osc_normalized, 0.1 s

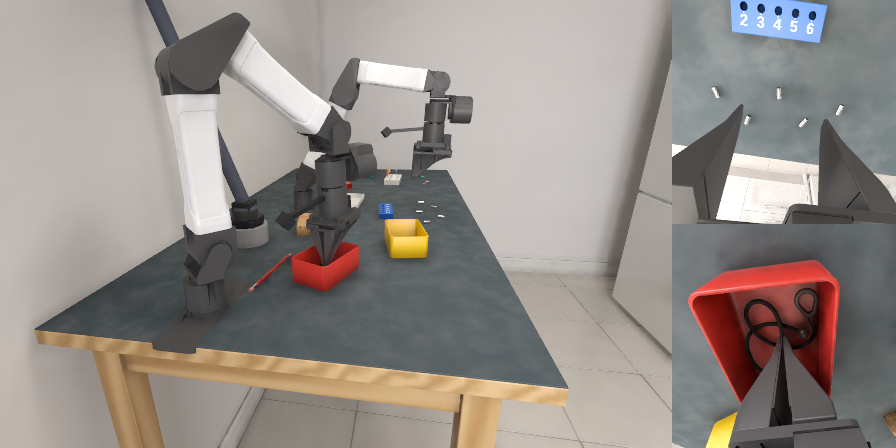R 228 -148 874, 4 3 -100, -95 32 -3, 1. L 398 293 968, -4 -2 -100, 2 100 -2, 75. Camera 372 -773 1171, -18 93 -32, 98 18 -2

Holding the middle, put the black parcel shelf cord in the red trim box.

[0.000, 0.000, 0.000, 0.000, 0.000, 0.000, 0.56, 0.000, 0.000, 0.000, 0.000, 0.000, 0.000, -1.00]
